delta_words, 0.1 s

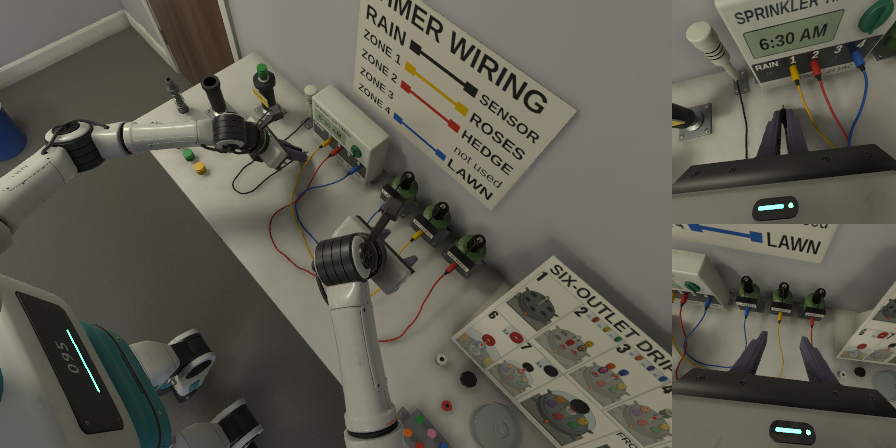R 130 684 264, 44 82 38, 66 0 -75, 61. L -82 847 589, 48 81 35, 59 0 -80, 11. Base. Camera 875, 2 91 42, 100 -2 0

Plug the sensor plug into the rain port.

R right 0 tipaway 0 L right 3 up 28 away 6 ccw 2 close 11
